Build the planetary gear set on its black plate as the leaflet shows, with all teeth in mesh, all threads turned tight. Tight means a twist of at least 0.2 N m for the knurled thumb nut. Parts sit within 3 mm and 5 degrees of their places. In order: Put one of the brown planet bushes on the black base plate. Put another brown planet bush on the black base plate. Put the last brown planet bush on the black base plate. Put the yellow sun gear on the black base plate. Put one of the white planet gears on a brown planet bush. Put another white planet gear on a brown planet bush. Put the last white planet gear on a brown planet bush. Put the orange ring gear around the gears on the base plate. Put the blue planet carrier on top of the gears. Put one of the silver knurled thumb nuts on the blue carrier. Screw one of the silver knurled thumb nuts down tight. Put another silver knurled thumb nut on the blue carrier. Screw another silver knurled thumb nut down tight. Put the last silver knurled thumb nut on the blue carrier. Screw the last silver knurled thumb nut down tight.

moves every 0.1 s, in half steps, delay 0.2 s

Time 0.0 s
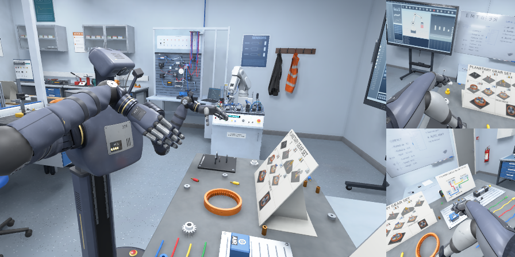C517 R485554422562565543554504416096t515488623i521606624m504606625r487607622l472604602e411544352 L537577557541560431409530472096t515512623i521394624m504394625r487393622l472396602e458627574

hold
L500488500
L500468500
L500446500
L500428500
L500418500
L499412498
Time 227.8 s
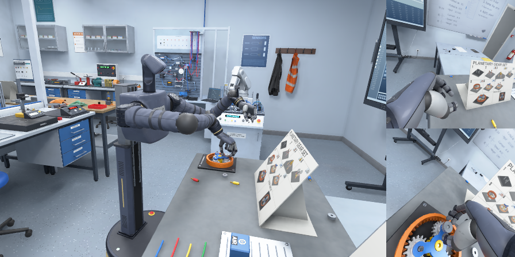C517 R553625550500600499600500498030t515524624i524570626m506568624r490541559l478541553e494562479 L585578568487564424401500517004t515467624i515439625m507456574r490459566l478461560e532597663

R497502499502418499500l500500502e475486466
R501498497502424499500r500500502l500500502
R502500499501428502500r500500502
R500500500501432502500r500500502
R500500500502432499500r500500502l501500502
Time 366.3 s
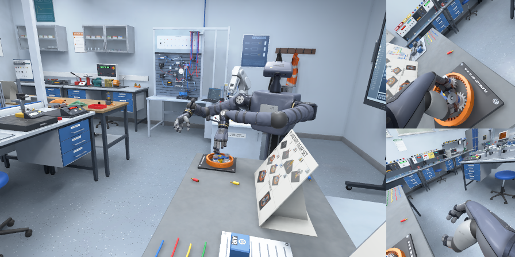C517 R490604597525564428406500467035t515522624i524571625m506572625r490540566l479539560e531600710 L541625563500600500534500594018t517470624i523436625m505438624r489457556l478458551e617571541

hold
hold
hold
R500500500 L498498501500512500500
L498498501500524500500e515488484
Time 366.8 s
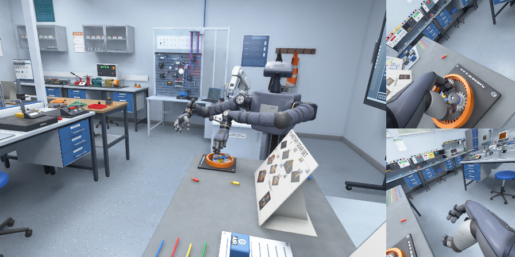C517 R490604597525564428406500467035t515522624i524571625m506572625r490540566l479539560e531600710 L541625563500600500545500589017t510469624i523436625m506439624r489457556l478458551e619570539

L498498501501530502500t504472489i498516494m500511495
L497498503501530502500
L496498506500520500500t511474490i498519493m500509496
Lt514479492i498516495m500508497
hold
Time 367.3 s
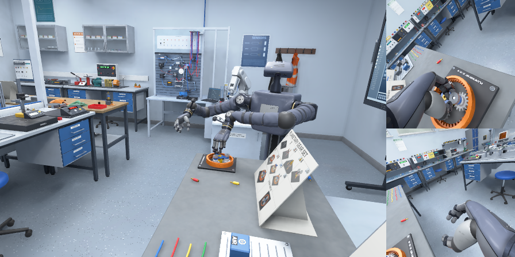C517 R490604596525564428406500467035t515522624i524571625m506572625r490540566l479539560e531600710 L541626561500600499562501578003t504460620i523437625m506446622r489457556l478458551e623569535

Lt511488496i497514495m499510496
hold
L499496515t509497499i499509497m500505497r500500502l500501501
L499492515t508514505i501497500m501494500r500501504l501502505
L499484515t508526507i501489501m501487501r501502508
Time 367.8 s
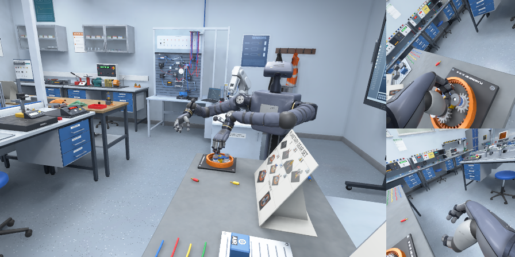C517 R490604596525564428406500467035t515522624i524571625m506572625r490540566l479539560e531600710 L541625561500600499563501577000t506451618i523440625m506443624r489457556l478458551e623569535

L499476515t509528506i500488500m500487501
L498480513t512526505i500491500r500501505l500500502
L499486503t505512501i500497500l500500502
L501488497t501501500r500500502
R502500495 L503492497502498499500t499496500l500500502
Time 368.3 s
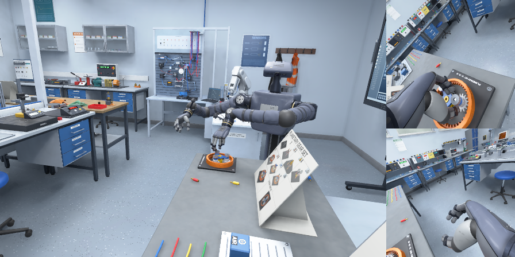C517 R489604597525564427406500467035t515522624i524571625m506572625r490540566l479539560e531600711 L540620563500600499564501577038t517482625i524428625m506429625r490460565l478460557e623567535

L502496499500492500500
L501498502500484500500t499498500
L499500503500478500500l501501501
L501500502500472500500
R500498500 L501500504500468500500e478496523
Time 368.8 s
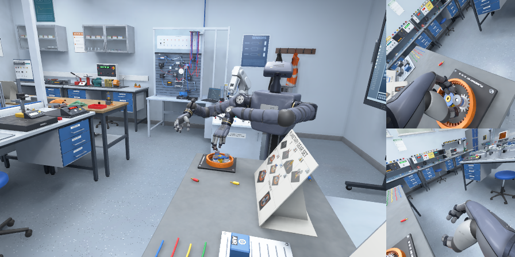C517 R490604597525564428406500467035t515522624i524571625m506572625r490540566l479539560e531600710 L541619563500600500555500583035t515478625i524428625m506429625r490460566l478460559e621567537

R501498502 L499498503500466500500
R499500504 L498498505500464500500
L499500504501464497500
R500500500 L501500502501466497500
L501500502500466500500
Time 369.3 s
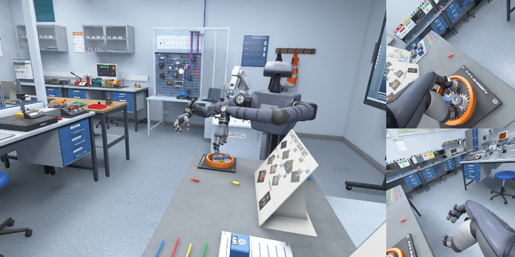C517 R490604597525564428406500467035t515522624i524571625m506572625r490540566l479539560e531600711 L541619564500600501525499597034t515478624i524428625m506429625r490460566l479461560e615567544

L501500504500466500500
L501500504500468500500
L499500503500470500500e483496523
L499500503500474500500
Re499500498 L501498502500482500500e489488517
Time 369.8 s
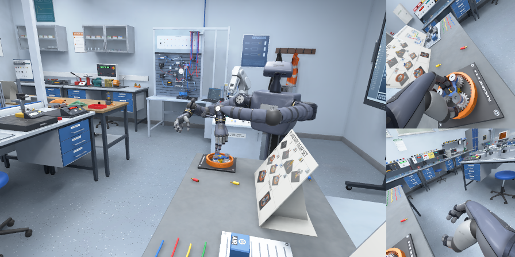C517 R490604597525564428406500467035t515522624i524571625m506572625r490540566l479539560e531600710 L541619565500600501494499600034t515478624i524428625m506429625r490460566l479461560e610568551

L502500499500488500500
L500500500500494500500
L501500502
hold
hold
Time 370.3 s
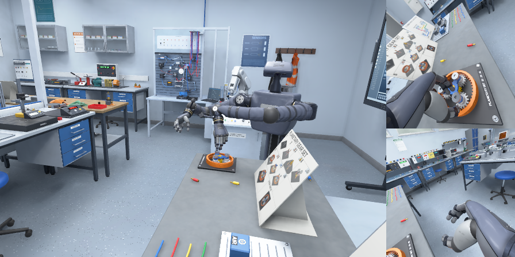C517 R489604597525564428406500467035t515522624i524571625m506572625r490540566l479539560e531600710 L541619565500600501484499599034t515478624i524428625m506429625r490460566l479461560e608567553

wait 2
L501504497
L501510496500498500500
L500516494
L500518494498500501500e499502498
L502516493
L502514495500498500500
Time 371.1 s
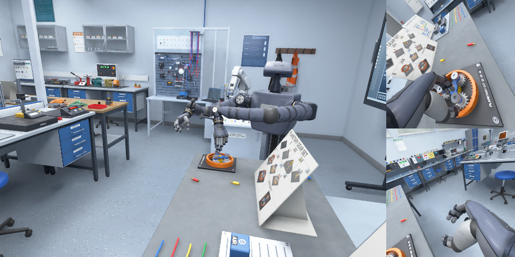C517 R490604597525564428406500467035t515522624i524571625m506572625r490540566l479539560e531600710 L540622564500600501483499599034t515478624i524428625m506429625r490460566l479461560e608568553

L501512496499498498500
L499508498
hold
L502500499
hold
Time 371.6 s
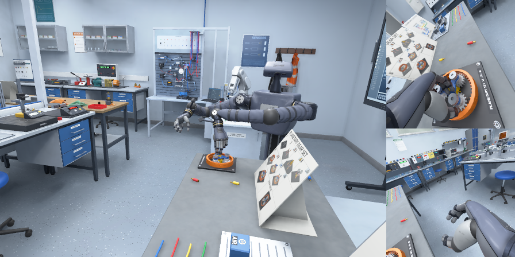C517 R489604597525564428406500467035t515522624i524571625m506572625r490540566l479539560e531600710 L541625563501600500482500598034t515478624i524428625m506429625r490460566l479461560e608569553

hold
L500500500501500502500t500496500i500504500m500504500
Lt500495500i500505500m500505500
Lt500495500i500505500m500505500
L502498499t500495500i500505500m500505500
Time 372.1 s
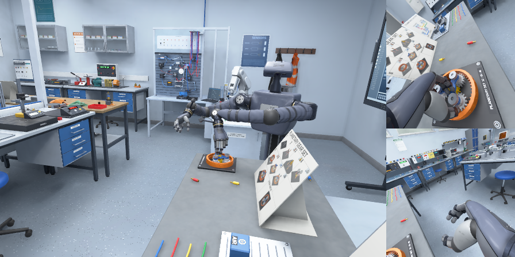C517 R489604597525564428406500467035t515522624i524571625m506572625r490540566l479539560e531600710 L541625563500600500482500598030t515476624i524430625m506431625r490460566l479461560e608570553

Lt499500500i500505500m500505500
Li500505500m500505500
Lt500494498i500503499m500502499
Lt502480495i499507498m499506497r500500497l500500498
Lt503469489i498512495m499511494
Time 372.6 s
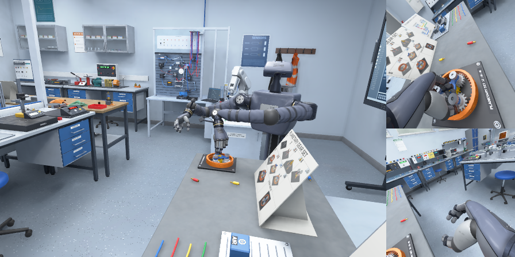C517 R490604597525564428406500467035t515522624i524571625m506572625r490540566l479539560e531600710 L541625563500600500482500598023t515475625i524437626m506437626r490460566l479461560e609569553

Lt503468487i498514494m499513494r500500497l501500497
Lt503469487i497516494m500513494r500500497
Ll501499498
Lt502470488r500500497l500500498
Lr500500497l500500498
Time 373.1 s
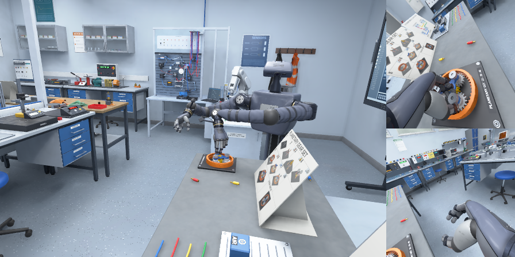C517 R489604597525564428406500467035t515522624i524571625m506572625r490540566l479539560e531600710 L541625563500600500482500598018t516470624i524436625m506438624r490460562l479461556e608570553

hold
Lr500499497l500499498
hold
L499498498500502500500
L501498497500512500500r499499499l500499498
L501500497498524501500
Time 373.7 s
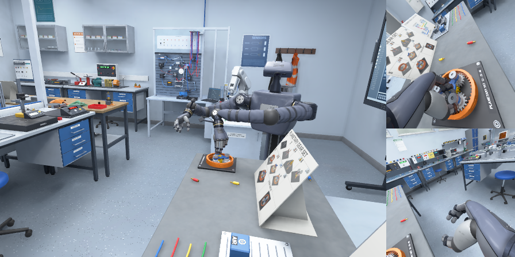C517 R489604597525564428406500467035t515522624i524571625m506572625r490540566l479539560e531600710 L541625563500600500482500598019t516471624i523436625m506438624r491459558l479460553e608569553

L499500498498530501500
L499498498500530500500m499512495r500499499
L497498499501518502500
L497498499501506502500
hold
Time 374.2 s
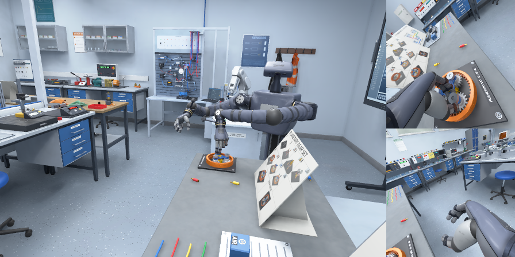C517 R490604597525564428406500467035t515522624i524571625m506572625r490540566l479539560e531600710 L541625563500600500504500600018t516471624i523436625m505440624r490458556l478459551e612568548

L497498499500502500500t501469488i498517494m501509496r500499499
hold
L497498499500502500500
L496498499500512500500
L496498499501524502500
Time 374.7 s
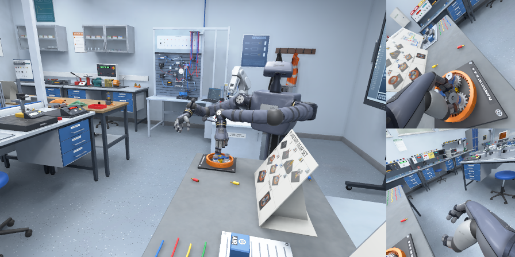C517 R490604597525564428406500467035t515522624i524571625m506572625r490540566l479539560e531600710 L541625563500600500505500600018t516471624i523436625m506440624r490457556l478459551e612568548

L494500500501530502500t500469488
Re499500498 L494500502500530500500e515510482
L496498501500520500500
Lt498469487
hold
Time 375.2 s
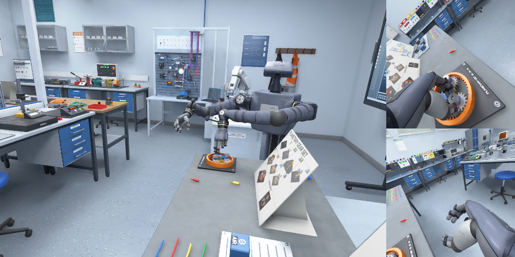C517 R490604597525564428406500467035t515522624i524571625m506572625r490540566l479539560e531600710 L541625563500600500526500596018t518470624i523436625m506439624r490457556l478459551e615569543

hold
L496500501501512502500
L496500501501522502500t496470487
L496498501500526500500
L496500501500526500500
L496500501500518500500
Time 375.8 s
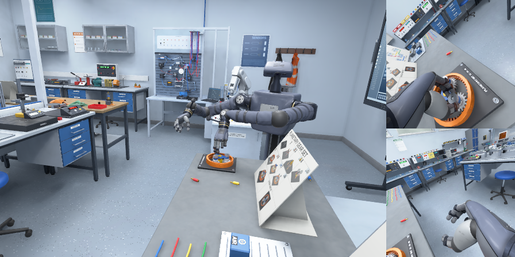C517 R490604597525564428406500467035t515522624i524571625m506572625r490540566l479539560e531600710 L541625563500600500536500593018t518470624i523436625m506439624r490457556l478459551e617569541

hold
L497498503501504502500
Lt494470487i499516494
hold
L498500501500500500500t497477492i499512496m500508497
